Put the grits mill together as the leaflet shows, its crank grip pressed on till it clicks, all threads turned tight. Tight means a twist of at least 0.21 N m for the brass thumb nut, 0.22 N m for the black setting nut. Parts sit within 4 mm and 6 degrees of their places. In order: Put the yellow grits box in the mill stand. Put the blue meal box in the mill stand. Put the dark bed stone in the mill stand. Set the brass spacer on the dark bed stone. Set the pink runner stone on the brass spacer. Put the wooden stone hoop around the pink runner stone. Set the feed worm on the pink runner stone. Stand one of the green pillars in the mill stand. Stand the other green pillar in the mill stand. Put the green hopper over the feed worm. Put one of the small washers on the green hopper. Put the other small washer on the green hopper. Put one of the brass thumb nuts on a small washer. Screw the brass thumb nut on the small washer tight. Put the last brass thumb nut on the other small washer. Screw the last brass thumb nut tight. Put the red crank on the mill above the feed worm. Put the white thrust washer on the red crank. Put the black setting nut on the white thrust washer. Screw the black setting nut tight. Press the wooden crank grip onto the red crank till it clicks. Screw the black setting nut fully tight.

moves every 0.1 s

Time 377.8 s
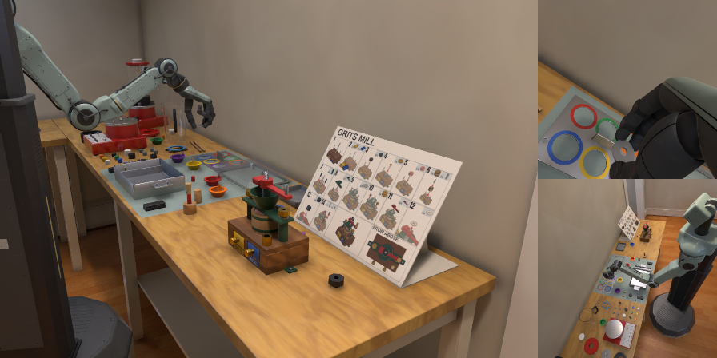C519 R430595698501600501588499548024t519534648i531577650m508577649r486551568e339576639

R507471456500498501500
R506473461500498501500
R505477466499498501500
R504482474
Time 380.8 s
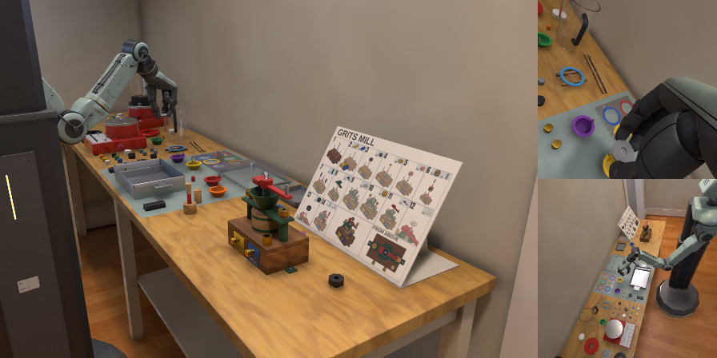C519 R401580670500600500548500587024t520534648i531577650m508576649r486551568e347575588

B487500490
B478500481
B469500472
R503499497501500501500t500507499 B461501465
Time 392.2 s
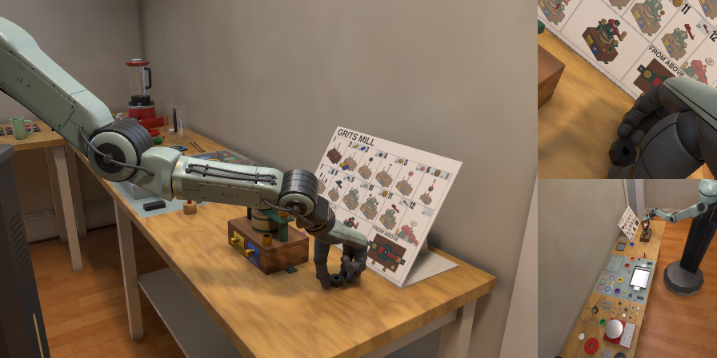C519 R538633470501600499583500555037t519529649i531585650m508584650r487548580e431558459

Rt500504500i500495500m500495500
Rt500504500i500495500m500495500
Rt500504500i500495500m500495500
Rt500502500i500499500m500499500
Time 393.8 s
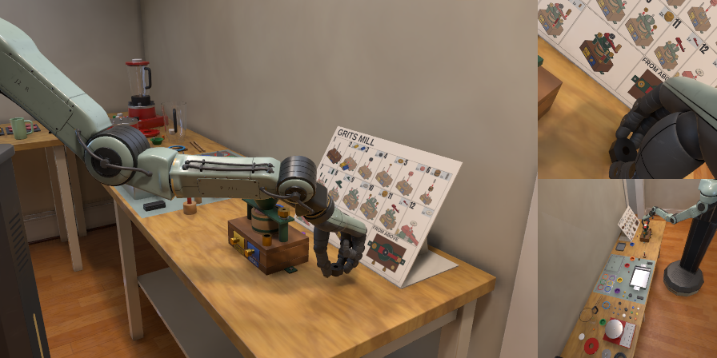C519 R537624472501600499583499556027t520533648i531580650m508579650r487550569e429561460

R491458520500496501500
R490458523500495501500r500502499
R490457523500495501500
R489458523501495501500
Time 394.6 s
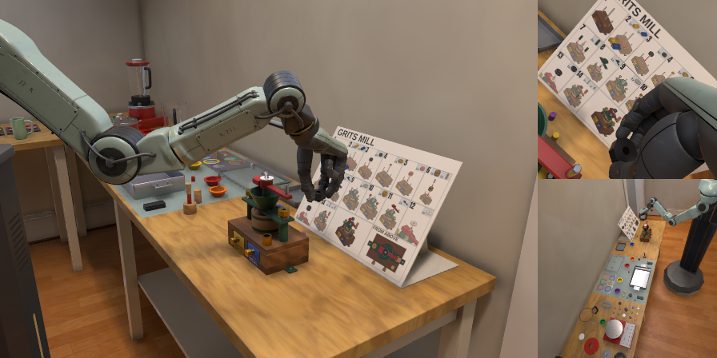C519 R527588491501600499574500568027t520533648i531579650m508579650r487552567e428562468

R474468525500494501500
R467475525501494501500
R462484523501495501500
R460491520500495501500
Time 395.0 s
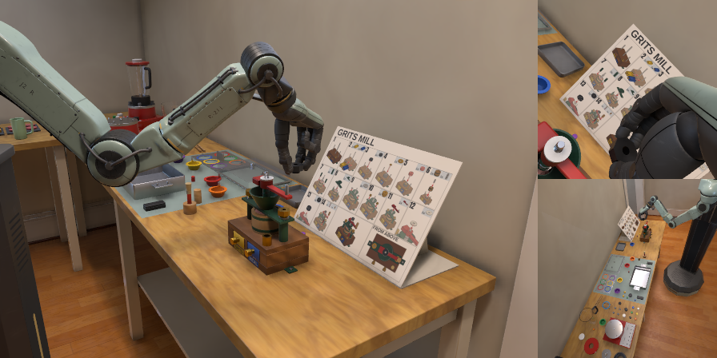C519 R513577501501600500568499573027t520533648i531579650m508579650r487552567e424566472

R464495518500495501500
R470497515500496501500
R480502510
R488507506
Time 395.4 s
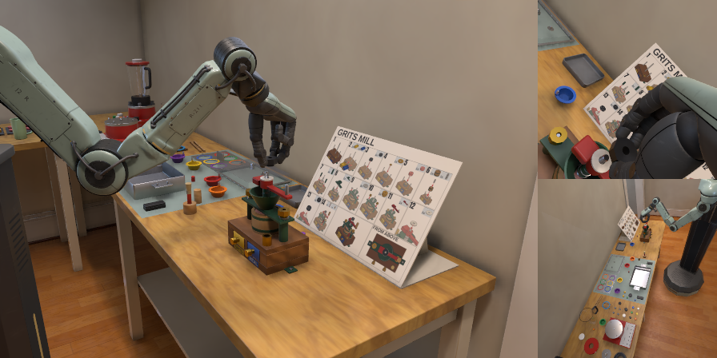C519 R500575507501600499564500577027t520533648i531580650m508579650r487552567e417571474

R495506502501499501500
hold
hold
hold
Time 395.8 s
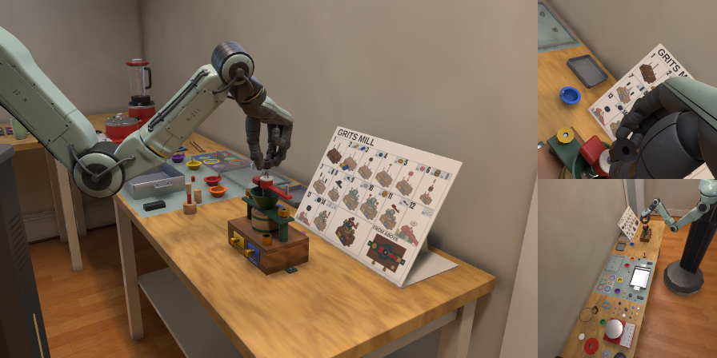C519 R499577507501600500564499577027t520533648i531580650m508579650r487552567e416572474

R500501500
R500504500
R500506500
R500506500
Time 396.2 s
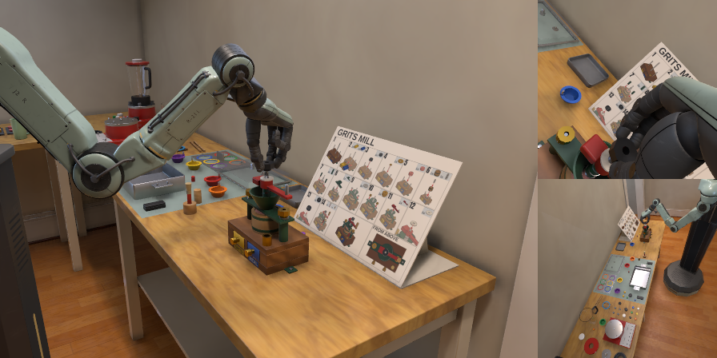C519 R499579508501600500564500577027t520533648i531580650m508579650r487552567e415572474

R500505500
R499504500
R499505500
R500505500
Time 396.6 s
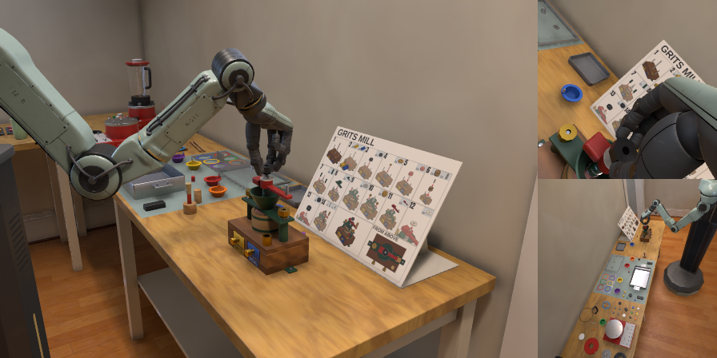C519 R499581508501600500564500577027t520533648i531579650m508579650r487552567e414573474

R500505500
R500504500
hold
hold
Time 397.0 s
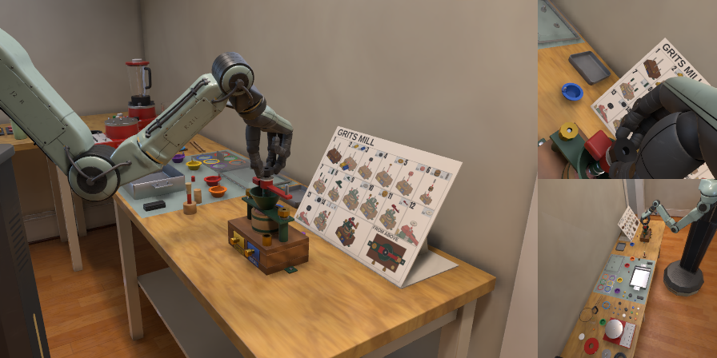C519 R499582507501600500564499577027t519533648i531579650m508578650r487552567e413574474

R500501501499503500500
R500501501499508500500
R500501501500513500500
R500501501500517500500
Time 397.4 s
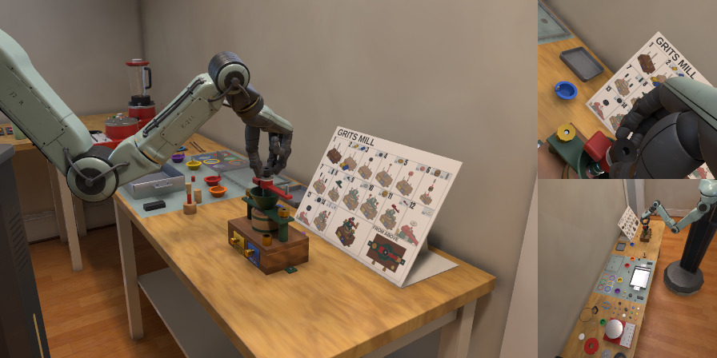C519 R499582508501600500572500570027t519533648i531579650m508578650r487552567e411575475

R500501501500519500500
R500501501500519500500
R500501501500519500500
R500501501500520500500
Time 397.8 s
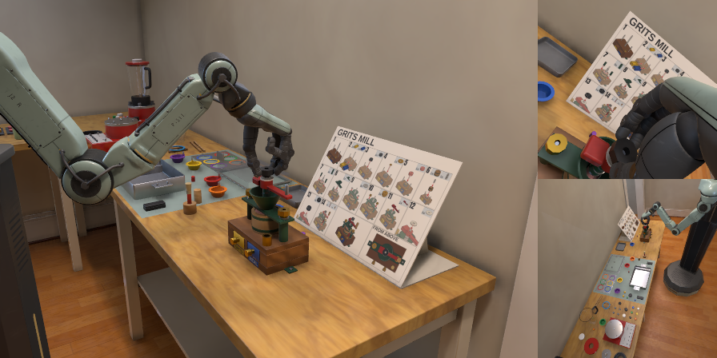C519 R499582508500600500588500547027t519533648i531579650m508578650r487552567e407577477

R500501501500519500500
R500501501499517500500
R500501501499514500500
R500501501500510500500t502510498i499496499m500496499
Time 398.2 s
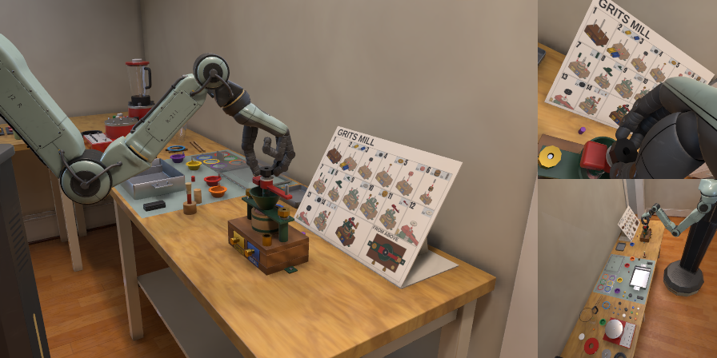C519 R499582508500600500597500523027t518533648i531579650m508578650r487552567e405578480

R500501501500505500500t501503500i500499500m500499500
Rt500499500i500501500m500501500
R500501501500498501500
R500501500500494501500t501500500i500501500m500501500
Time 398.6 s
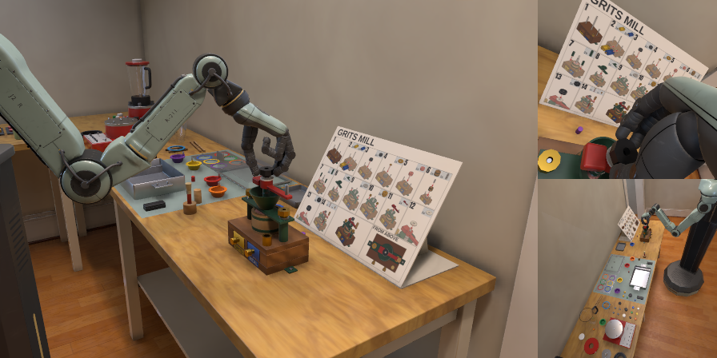C519 R499582508500600500598500519030t518531649i531580650m508580650r487552567e405578481

R500501500500489500500t501499500i500501500m500501500
R501501500500486500500t500497500i500503500m500503500
R501500500500486500500t500494500i500506500m500507500r500498503
R501499500500486500500t501495500r500497507
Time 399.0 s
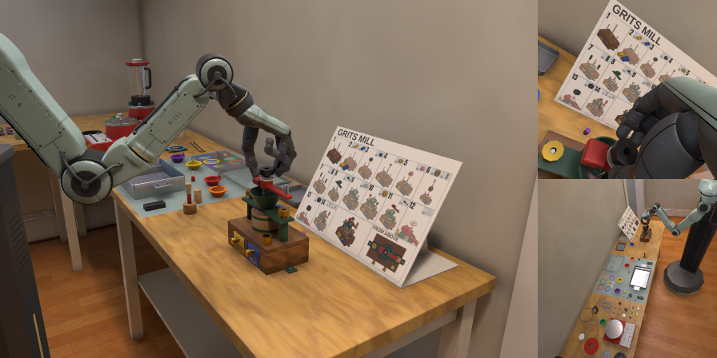C519 R499583508500600499593500537037t518528649i531583650m508583650r487552568e406577479

R500500500500487500500t501498500r500497508
R500500500500490500500m500501500r500498507
R500500500501492500500r500499505
R501500501501494500500r500500504
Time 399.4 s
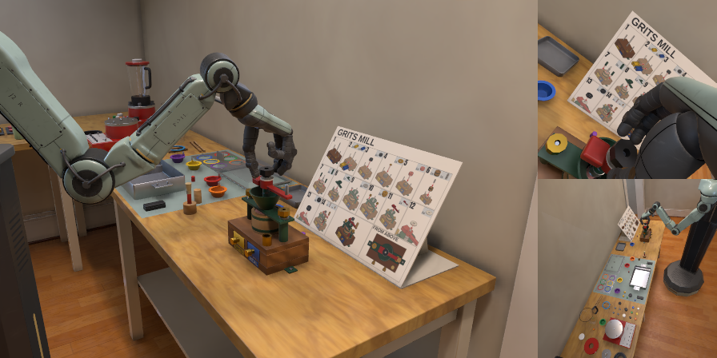C519 R499582508500600500585500552042t519526649i531586650m508587650r487548577e408576477

R504500504
R507500507
R505500508
R502500508500500500500
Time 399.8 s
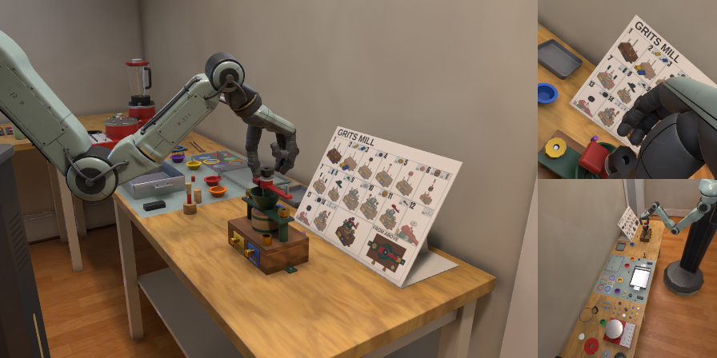C519 R501582510500600500584500554048t518519649i531586650m508587650r487548580e410575478

R501500510t502508499
R502500511t503510499
R504500511t503512499
R506500509t502513499
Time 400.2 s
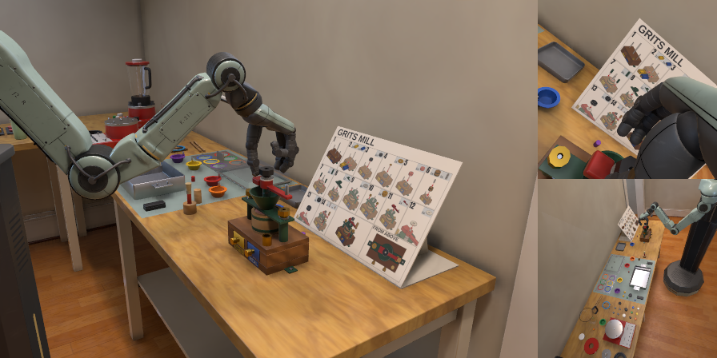C519 R501583514499600500584501554049t521519649i531586650m508587650r487548580e411575479

R508500508t500514498
R510500506t497513498
R511499503
R511499500t494506499
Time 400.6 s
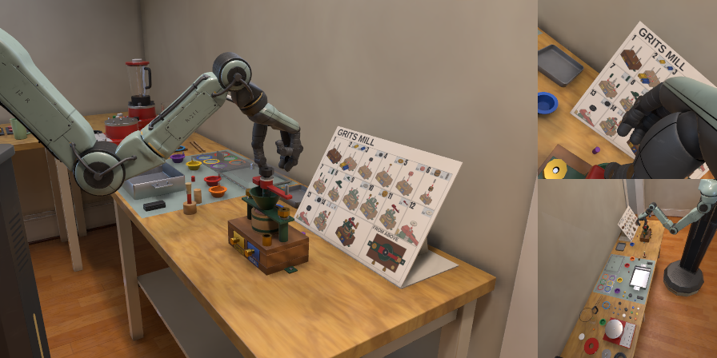C519 R504583517499600500584501554037t525531648i531586650m508587650r487548580e413573481

R511500497t493502499
R510500495t493499500
R509500493t493496500
R507501491t493493501
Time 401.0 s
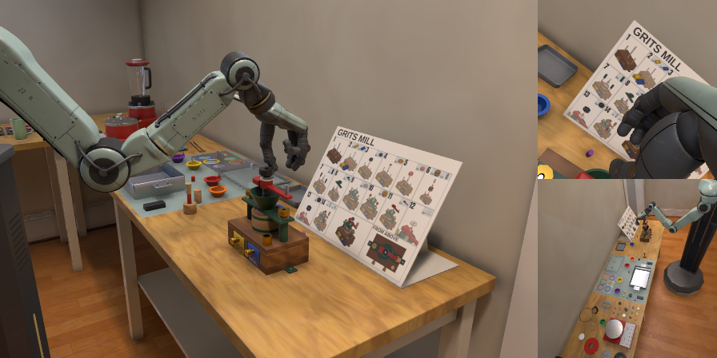C519 R509582516500600500584501554032t521536647i531586650m508587650r487548580e416571481

R504501490t494491501
R502501489t495489502
R500501488t497487502
R498502489t499486502
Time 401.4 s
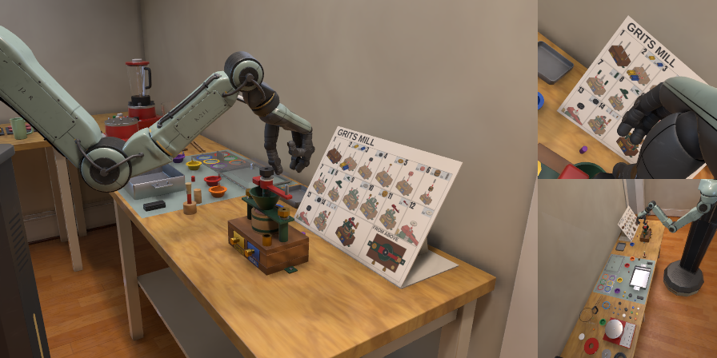C519 R511582512500600500584500554035t515533647i531586650m508587650r487548580e417571479

R495502490t501486502
R492502491t503487501
R490501493t505489501
R490501495t506492501
